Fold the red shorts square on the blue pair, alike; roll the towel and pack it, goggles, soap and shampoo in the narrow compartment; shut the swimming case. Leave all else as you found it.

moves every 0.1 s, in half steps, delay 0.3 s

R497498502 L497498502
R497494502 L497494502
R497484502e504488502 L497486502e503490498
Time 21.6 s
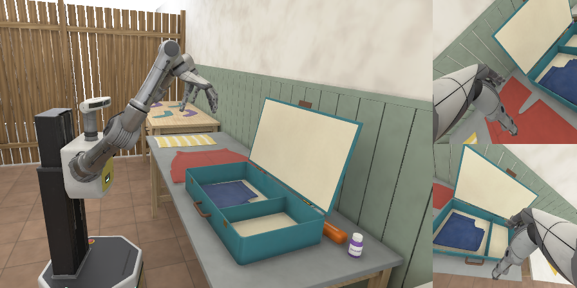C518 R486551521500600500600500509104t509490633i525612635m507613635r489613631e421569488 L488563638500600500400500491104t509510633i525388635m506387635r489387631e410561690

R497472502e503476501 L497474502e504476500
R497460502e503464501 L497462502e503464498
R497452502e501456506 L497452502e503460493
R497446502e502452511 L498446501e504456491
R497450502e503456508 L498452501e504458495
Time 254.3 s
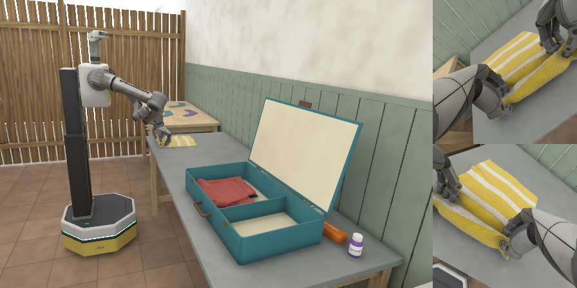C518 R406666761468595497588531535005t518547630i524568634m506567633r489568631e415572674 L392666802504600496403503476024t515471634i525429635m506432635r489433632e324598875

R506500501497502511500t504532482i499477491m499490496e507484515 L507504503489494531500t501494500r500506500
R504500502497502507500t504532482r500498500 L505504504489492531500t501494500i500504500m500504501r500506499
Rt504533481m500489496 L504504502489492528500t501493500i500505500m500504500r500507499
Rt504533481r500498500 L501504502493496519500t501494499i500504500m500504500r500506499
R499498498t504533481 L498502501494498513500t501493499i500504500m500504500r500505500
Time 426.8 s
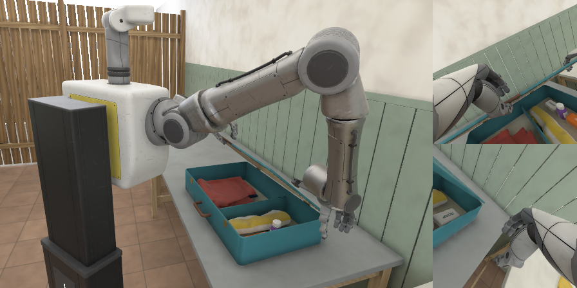C518 R596625436504600503584495554058t513514634i525588635m507588635r489588631e553500385 L516583522553584487416550480026t515471635i525428635m507428635r489428632e409577589

L466552488498514478500t500498499
L470550490499512479500e420574456
L473548491502512480500e425568452
L476548492502512480500e431568442
L477546493501508483500
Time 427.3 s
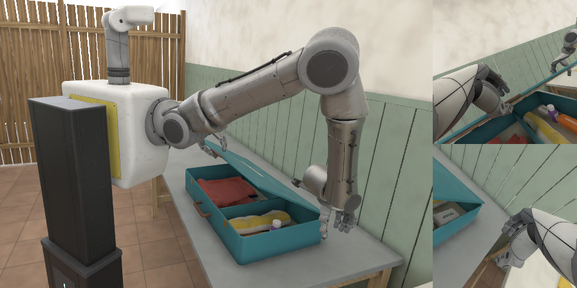C518 R596625436504600503584495554058t513514634i525588635m507588635r489588631e553500385 L506598518568570479427568490026t515471634i525428635m507428635r489428632e386601579

L480544494502506485500
L481542493503506486500
L484540493504504488500
L485538495504502491500
L488534496505500492500
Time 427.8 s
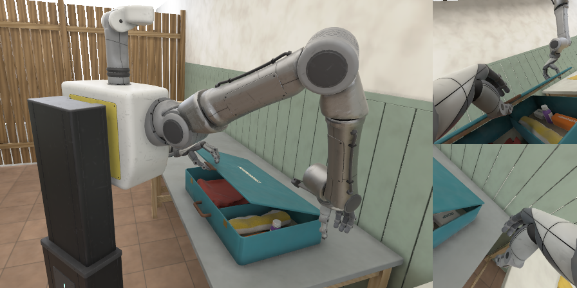C518 R596625436504600503584495554058t513514634i525588635m507588635r489588631e553500385 L501610516577559475438579498027t515471634i525428635m507428635r489428632e369619560

L491530496505500492500
L491528496502500492500
L492526498503500493500t501497499
L493520497503500493500
L494516499t501497500
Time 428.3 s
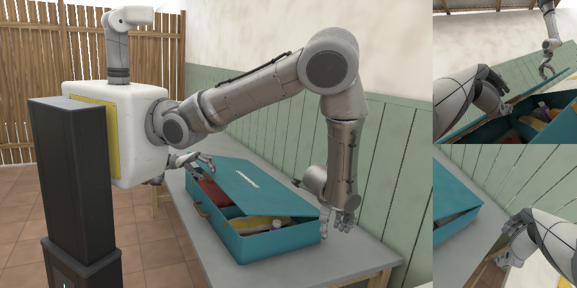C518 R596625436504600503584495554058t513514634i525588635m507588635r489588631e553500385 L499620515581554476445583502027t515471634i525428635m507428635r489428632e361630540

L494510499501500497500
hold
hold
hold
L497504499502500499500
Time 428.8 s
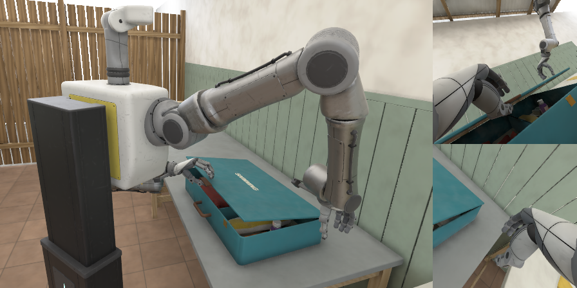C518 R596625436504600503584495554058t513514634i525588635m507588635r489588631e553500385 L498624514583551477448585503027t515471634i525428635m507428635r489428632e359634530

L494512499502500496500t501496499
L493518497502500496500
L493522497504500495500
L493526497505500492500
L493528497505500492500e505516436
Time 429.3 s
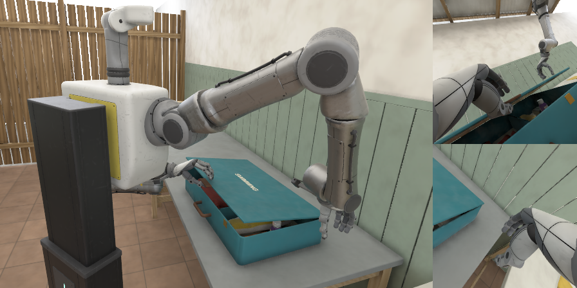C518 R596625436504600503584495554058t513514634i525588635m507588635r489588631e553500385 L497626514584550478450586504026t515470634i525428635m507428635r489428632e359635525

L494528499503500493500t500498500e505512445
L494526499503500493500e505508459
L494522499503500493500
L496518498501500494500
L496516498501500497500
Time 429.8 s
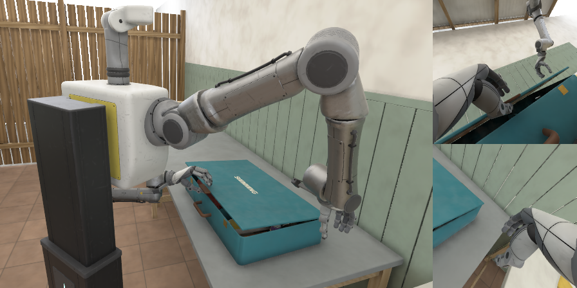C518 R596625436504600503584495554058t513514634i525588635m507588635r489588631e553500385 L496634514587545480456589507026t515471634i525428635m507428635r489428632e359639511

L497514499502500496500t500501500
L497512499t500502500
L497510499
L497510499
L497508499
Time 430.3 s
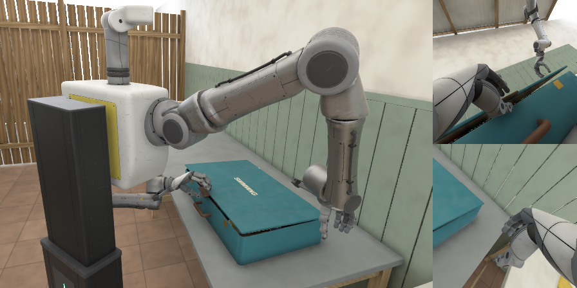C518 R596625436504600503584495554058t513514634i525588635m507588635r489588631e553500385 L496638513589542480459591509025t515469634i525428635m507428635r489428632e361640505

L497504499
Li500501500
hold
Li500502500m500502500
hold
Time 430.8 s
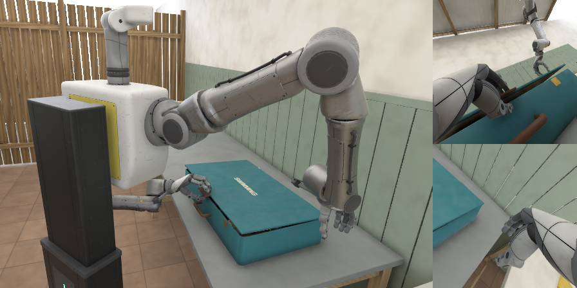C518 R596625436504600503584495554058t513514634i525588635m507588635r489588631e553500385 L496640513589542480459591509027t515470634i525427635m507427635r489428632e361640504

L497504499
L497508499i500502500m499503500
L500510500i500503500
L500512500
L500514500m500504499
L500514500i499504499
L500506500i500500499m500500499
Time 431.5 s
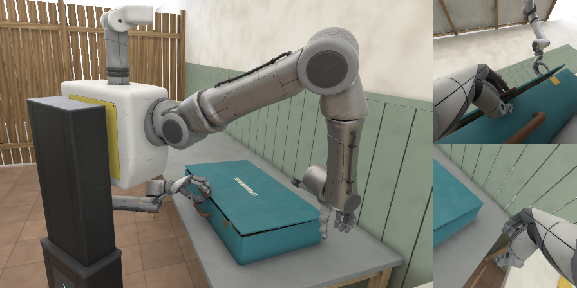C518 R596625436505600503584495554058t513514634i525588635m507588635r489588631e553500385 L496641513589541480460591509027t515470634i525427636m506426636r489427632e361640503

L498508501i500499500
L498508501
L500508500m501501500
Lm501502500
L500506500m501503500
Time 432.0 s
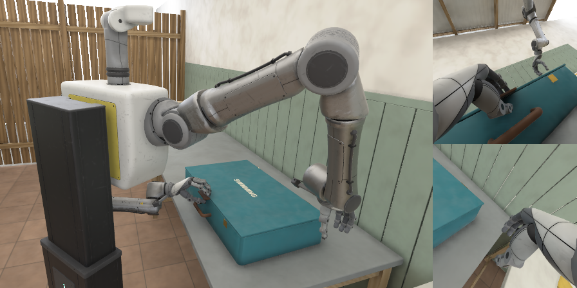C518 R596625436505600503584495554058t513514634i525588635m507588635r489588631e553500385 L496644514589541480460591509027t515470634i525427636m506427635r489427632e362640503

Li499503499m500504500
Lr500501499
Li499504499
L500500500m500505499
L500496500i500505499
L497492499m500505499r500501500
L497490499m499504499
L497490499
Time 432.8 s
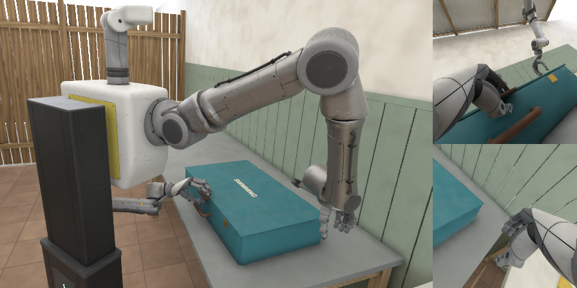C518 R596625436504600503584495554058t513514634i525588635m507588635r489588631e553501385 L496644513589541480460591509026t515470634i525428635m507427636r489428631e362640503

L497490499i500499500
Li500498500m500498500r500499500
L497498499i500497501m501497501
hold
hold
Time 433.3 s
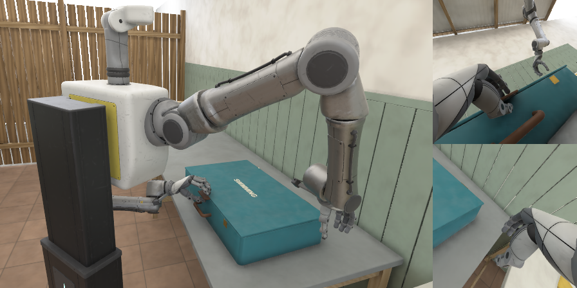C518 R596625436504600503584495554058t513514634i525588635m507588635r489588631e553500385 L496642513589542480459591509023t515470634i525430635m506432635r489428631e361640504

L497494499m500499500
L497488499
L497486499
L497488499
L497490499
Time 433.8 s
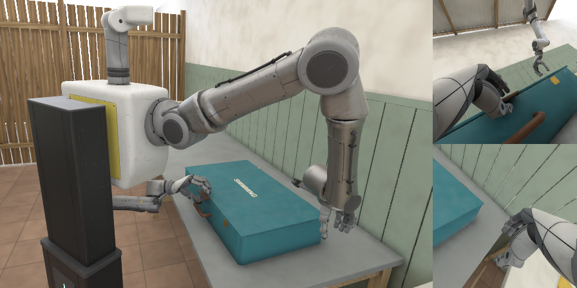C518 R596625436504600503584495554058t513514634i525588635m507588635r489588631e553500385 L496640514589542480459591509026t515470634i525428636m507428635r489427631e361640504

L497492499
hold
hold
hold
L489500497t500501500i500497500m500496500r500497500
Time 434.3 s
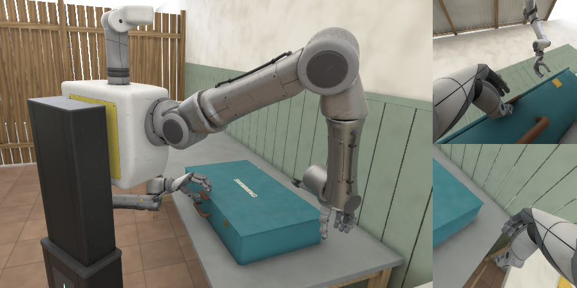C518 R596625436504600503584495554058t513514634i525588635m507588635r489588631e553500385 L496639513589542480459591509028t515473634i525428636m507428635r489427631e360640505

L480504498t499505500i500493500m500493500r500493500
L468504499t498510500i500490500m500490500r500490500
L460500499t498511500i500489500m500489500r500489500
L452496502t498511500i500489500m500489500r500489500
L448496507t498510500i500490500m500489500r500489500
L450488510501496502500t498510500i500490500m500490500r500490500
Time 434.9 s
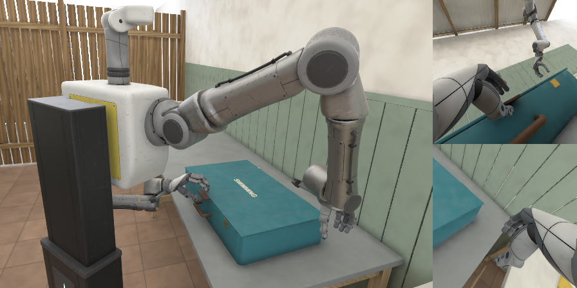C518 R596625436504600503584495554058t513514634i525588635m507588635r489588631e553500385 L490639513589542480459591509048t513481634i525418636m507418635r489417631e355638504

L452480514500494504500t499507499
L456470516501494506500
L460462518501494506500e457478510
L464458518501492506500e460478516
L468458517501492506500e463478523
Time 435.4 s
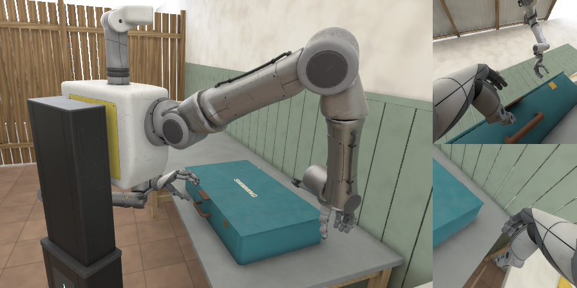C518 R596625436504600503584495554058t513514634i525588635m507588635r489588631e553500385 L477635517588545484456589508074t511494634i525404636m507404635r489404631e342633504

L473456517501492506500e467478530
L476454518501492506500
L477452517500492504500
L479452516500492504500
L482454516500492504500
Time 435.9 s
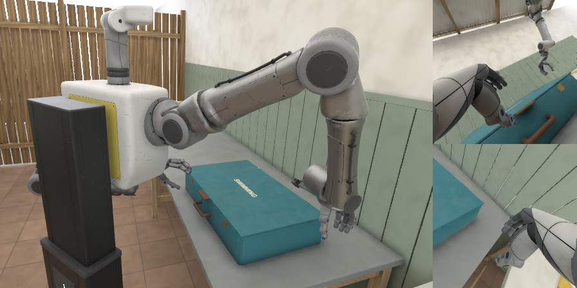C518 R596625436504600503584495554058t513514634i525588635m507588635r489588631e553501385 L469624522585551491449586506074t511495634i525404636m507404635r489404631e331626512

L487458513500494504500
L492468510500496504500
L494478506501496502500
L495488503
hold
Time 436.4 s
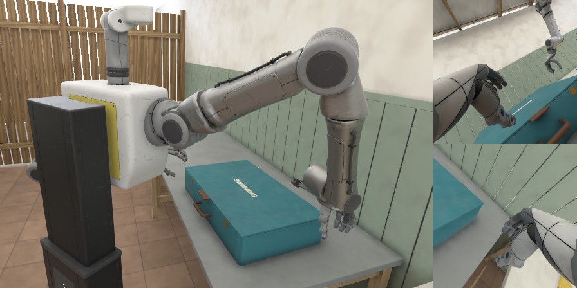C518 R596625436504600503584495554058t513514634i525588635m507588635r489588631e553501385 L466613526583555496445583502074t511495634i525404636m507404635r489404631e326618526

hold
hold
hold
hold
hold
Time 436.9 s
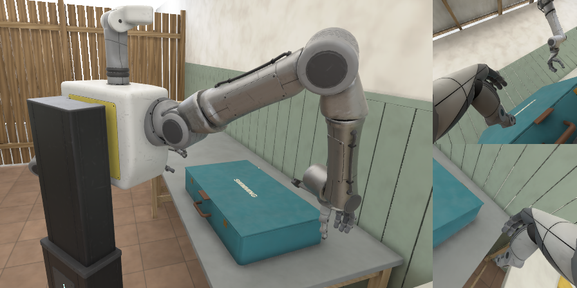C518 R596625436504600503584495554058t513514634i525588635m507588635r489588631e553501385 L465611527583556497444583502074t511495634i525404636m507404635r489404631e326618527

hold
hold
hold
hold
hold
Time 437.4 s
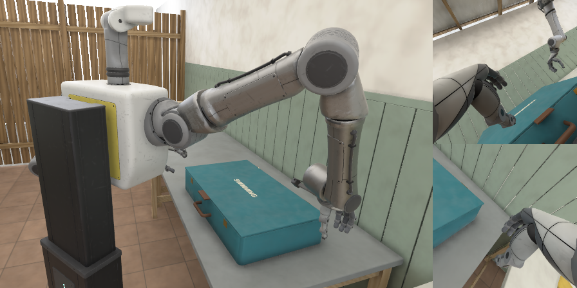C518 R596625436504600503584495554058t513514634i525588635m507588635r489588631e553501385 L465611527583556497444583502074t511495634i525404636m507404635r489404631e326618527

hold
hold
hold
hold
hold
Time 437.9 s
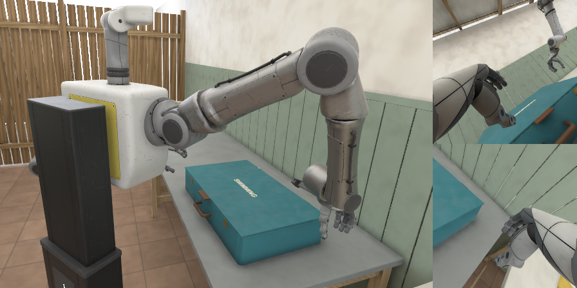C518 R596625436504600503584495554058t513514634i525588635m507588635r489588631e553501385 L465611527583556497444583502074t511495634i525404636m507404635r489404631e326618527

done
